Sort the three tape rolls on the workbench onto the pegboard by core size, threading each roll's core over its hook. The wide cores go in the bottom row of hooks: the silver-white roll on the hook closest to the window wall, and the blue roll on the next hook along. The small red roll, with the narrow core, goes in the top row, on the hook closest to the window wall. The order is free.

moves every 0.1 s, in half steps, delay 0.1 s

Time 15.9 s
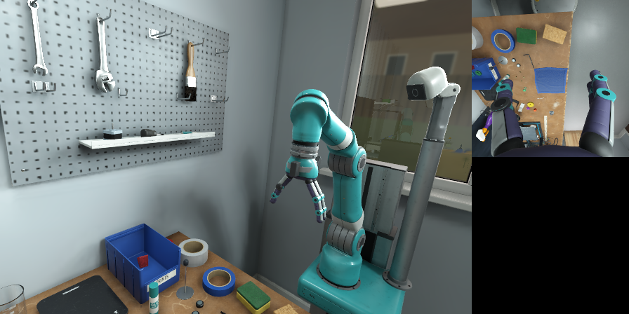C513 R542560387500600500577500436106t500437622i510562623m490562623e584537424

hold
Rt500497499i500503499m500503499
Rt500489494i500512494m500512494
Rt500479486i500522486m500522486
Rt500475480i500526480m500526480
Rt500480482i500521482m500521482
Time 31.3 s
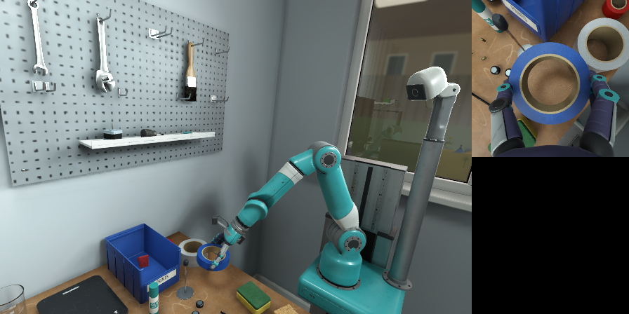C513 R490625436437578497495499600104t500439623i510556623m490558623e575538439

R467402534503506535500
R469400536503508535500
R471400538505508537500
R471400536507508535500
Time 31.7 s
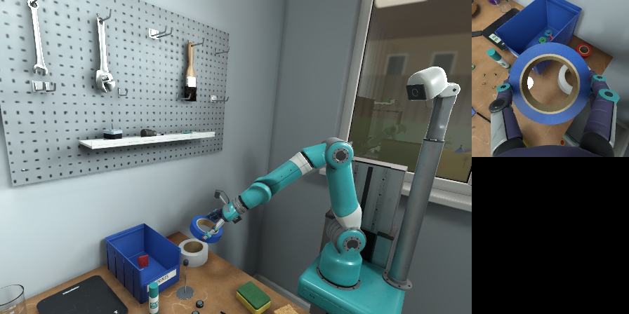C513 R482604444419559503501497600104t500439623i510556623m490558623e584535441

R473400537509510536500
R475398535509510536500
R479398535510510534500
R479396535512510534500
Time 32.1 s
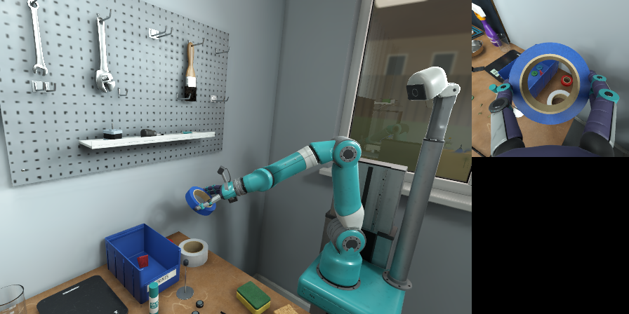C513 R477581452408537512509491599104t500439623i510556623m490558623e589534441

R481398534512512532500
R481396534510514532500
R483396534510514532500
R483396534512514532500
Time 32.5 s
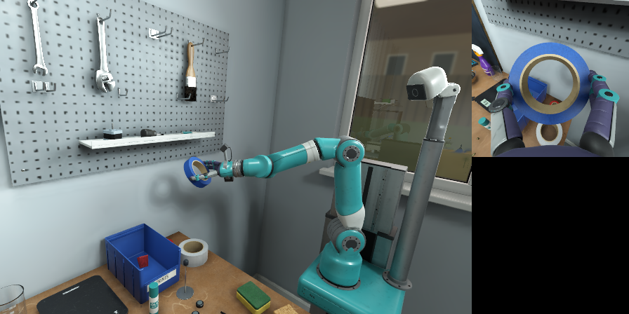C513 R473558459403513522521487597104t500439623i510556623m490558623e591534441

R485396534512516532500
R485394534512518532500
R485396534510520532500
R485396534508520531500
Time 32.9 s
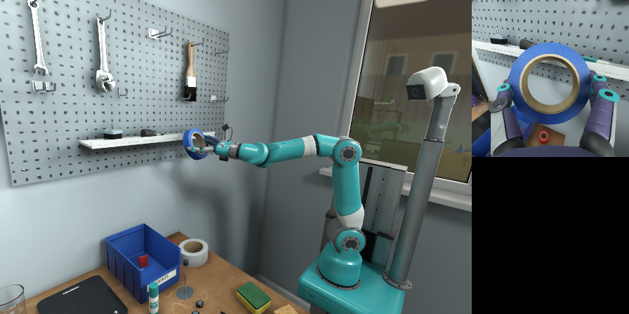C513 R469533468408486537538487591104t500439623i510556623m490558623e587535442

R485398534508520531500
R487402537506522529500
R487412535504522527500
R488424531503522525500
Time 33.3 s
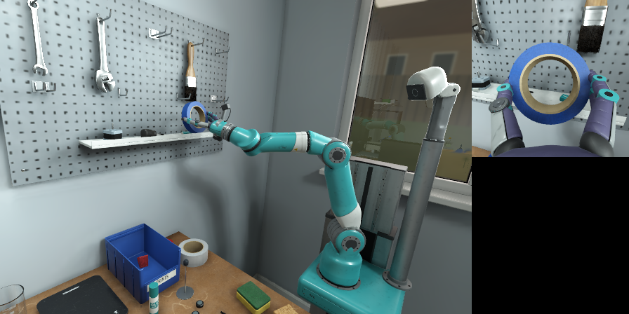C513 R467514475418469548552492585104t500439623i510556623m490558623e579537442

R491440525501518522500
R495456522500514518500
R498472516500510512500
R499482510501506506500
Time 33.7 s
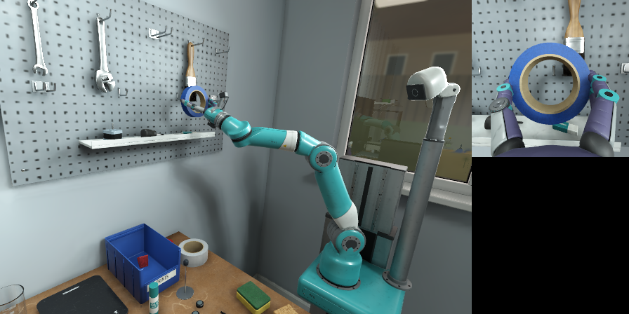C513 R465504480428459557562499578104t500439623i510556623m490558623e571540443

R497492504499504504500
hold
R500498500
R500498500
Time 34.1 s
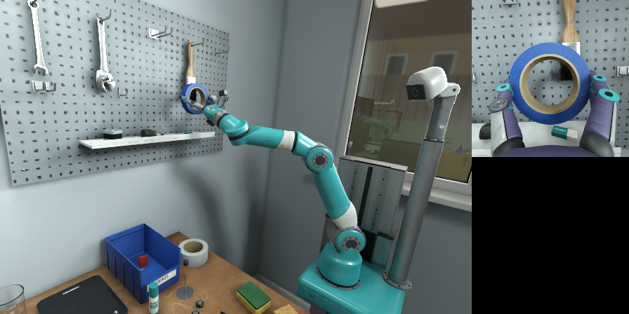C513 R465503481430458558563500577104t500439623i510556623m490558623e569541443

hold
hold
R493500505
R486500512
R475502523
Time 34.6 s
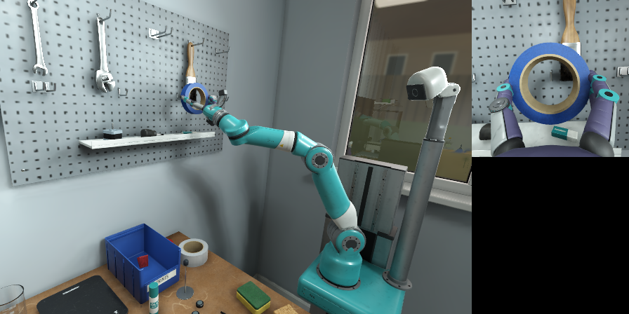C513 R464503481430458558563500577104t500439623i510556623m490558623e567542444

R466502530502498502500
R461506533
R463512533
R472518524
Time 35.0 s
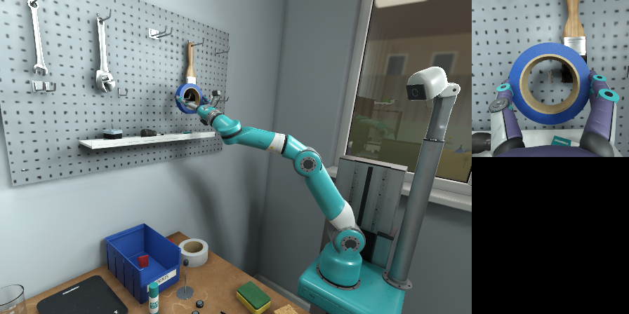C513 R457504488430457557563501578104t500439623i510556623m490558623e558548447

R481524518500498500500t500526506m500478504
R490526511
R495526505
R498522502
